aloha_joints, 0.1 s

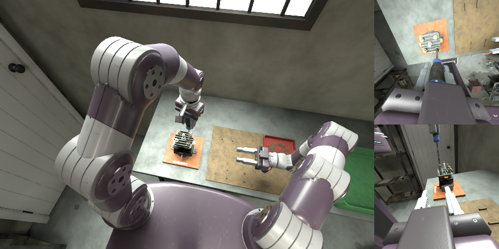R joints 31 84 3 91 -121 -87 1, 373 -152 979, 0 100 -8, 100 0 1, 40. L joints -17 8 33 98 0 44 -4, 398 89 1133, -3 2 -100, -36 -93 0, 31. Torso joints 855. Base. Camera 12 13 1718, 54 11 -84, 21 -98 0
[-0.290, 0.132, 0.570, 1.702, -0.008, 0.770, -0.072, 0.33, 0.535, 1.467, 0.055, 1.584, -2.108, -1.510, 0.023, 0.43, 0.855, 0.000, 0.000, 0.000]

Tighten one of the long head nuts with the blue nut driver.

[-0.289, 0.131, 0.572, 1.705, -0.004, 0.763, -0.207, 0.00, 0.536, 1.468, 0.055, 1.583, -2.109, -1.511, 0.024, 0.43, 0.855, 0.000, 0.000, 0.000]
